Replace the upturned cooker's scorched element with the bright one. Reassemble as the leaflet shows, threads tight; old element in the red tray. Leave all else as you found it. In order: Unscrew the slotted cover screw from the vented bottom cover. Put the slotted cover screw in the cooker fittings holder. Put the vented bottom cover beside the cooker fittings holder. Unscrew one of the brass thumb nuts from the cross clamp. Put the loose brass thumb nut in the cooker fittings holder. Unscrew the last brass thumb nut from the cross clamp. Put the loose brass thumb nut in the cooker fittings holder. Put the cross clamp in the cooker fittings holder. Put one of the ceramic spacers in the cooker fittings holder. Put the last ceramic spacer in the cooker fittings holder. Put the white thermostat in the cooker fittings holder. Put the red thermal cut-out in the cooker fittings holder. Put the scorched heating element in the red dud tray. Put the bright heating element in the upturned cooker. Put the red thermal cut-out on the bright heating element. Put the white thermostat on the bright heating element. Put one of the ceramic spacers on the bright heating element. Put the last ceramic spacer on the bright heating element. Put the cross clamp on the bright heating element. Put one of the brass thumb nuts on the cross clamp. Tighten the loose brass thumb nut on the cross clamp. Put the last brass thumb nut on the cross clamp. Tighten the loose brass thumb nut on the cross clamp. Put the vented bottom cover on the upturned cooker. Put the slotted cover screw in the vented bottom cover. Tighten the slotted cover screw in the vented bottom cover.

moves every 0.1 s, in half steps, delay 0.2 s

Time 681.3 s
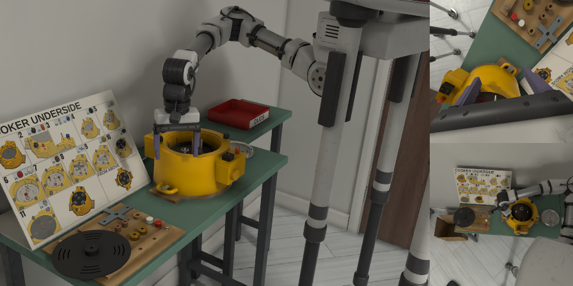C524 R480637536499600500400499490091e523560618

R529500614501574497500
R522514584502554499500
R512524550502534499500
R506520522502516499500
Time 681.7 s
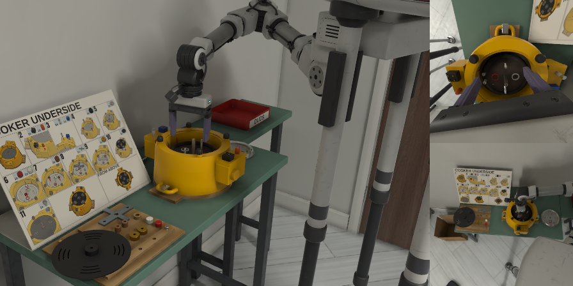C524 R487635561500600500411500546091e544556630

hold
hold
R500500500
hold
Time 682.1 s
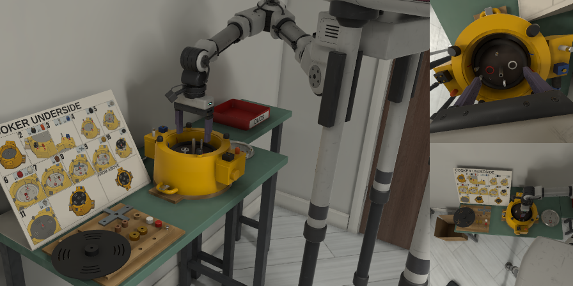C524 R488639566500600500416500555091e545557631

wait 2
R500520500
R501540502
R501548502
R501544502
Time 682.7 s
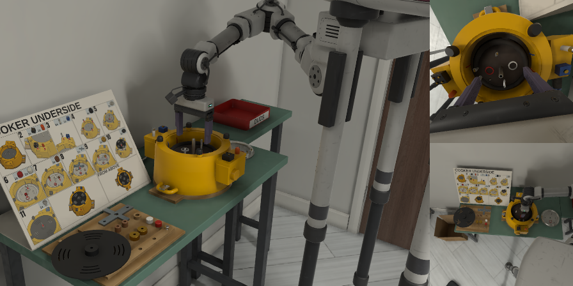C524 R488643566500600500416500555091e544559632

R500538500
R500530500
R501516502
hold
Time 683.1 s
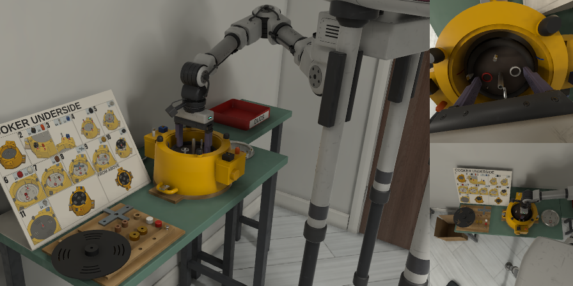C524 R488651566500600500416500554091e542563632

R500500500
R499500498500500500460
R500500500500500500460
R500500500500500500460
R500500500500500500460
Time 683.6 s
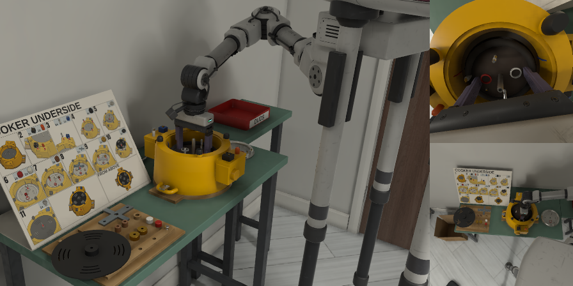C524 R488652566500600500416500554091e542563632

R500500500500500500490
R500500500500500500490
R500500500500500500490
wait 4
R500478500
R500454500
R500438500
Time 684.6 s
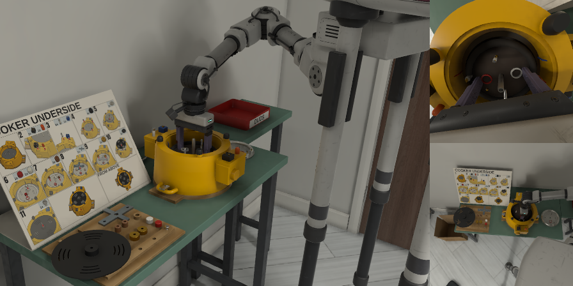C524 R488652566500600500416500554087e542563632

R501434502
R503428510500504500500
R507426528500510500500e544490517
R518448570500526500500e573516532
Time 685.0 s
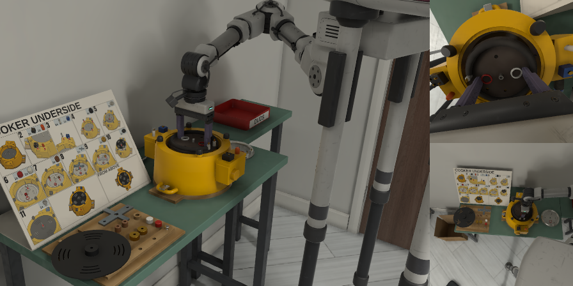C524 R488639566500600500416500555087e547555632

R530476607500542500500e604516538
R535494627500550500500
R536500629500550500500
R536504629500550500500
